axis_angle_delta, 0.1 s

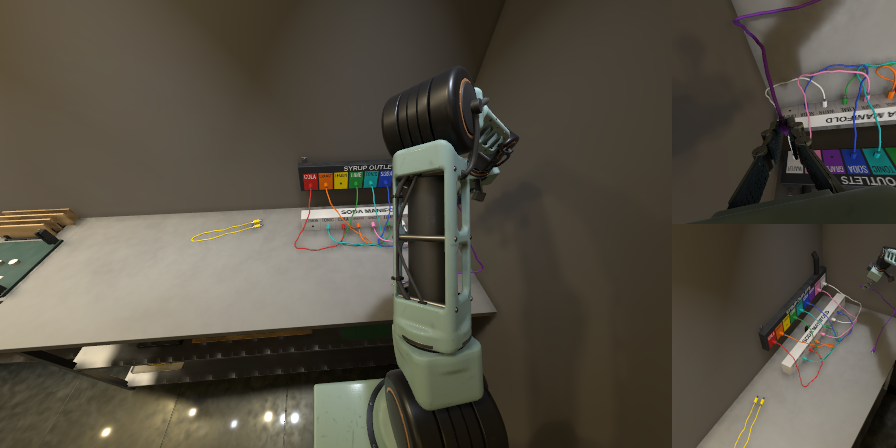R 583 -326 284, 38 -21 -90, 1 98 -22, 14. Base. Head -4 44. Camera 2 129 757, 72 -5 -69, -7 -100 0

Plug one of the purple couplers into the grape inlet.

position: 1.9 -1.5 -5.0; rotation: -0.22 -0.92 0.31 3.2; gripper: 0.7
head: 0.2 0.1
